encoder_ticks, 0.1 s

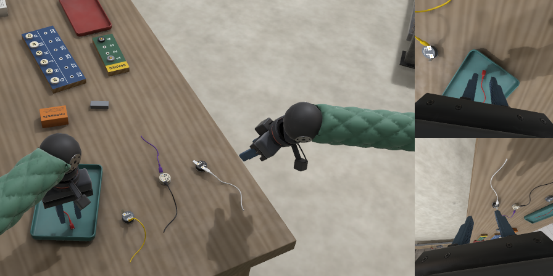R joints 103 50 -90 123 82 -68 40, 714 -103 123, 43 32 -85, -59 81 0, 48. L joints 113 63 -108 114 103 -90 56, 681 351 50, -7 0 -100, -11 99 0, 27. Torso joints 480. Camera -223 392 1347, 61 -25 -75, -29 -95 7
3224,2621,1019,3446,2983,1277,2505,48,3331,2760,816,3344,3219,1026,2680,27,480

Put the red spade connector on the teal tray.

3225,2621,1019,3446,2983,1276,2505,48,3376,2764,822,3349,3255,991,2684,40,479
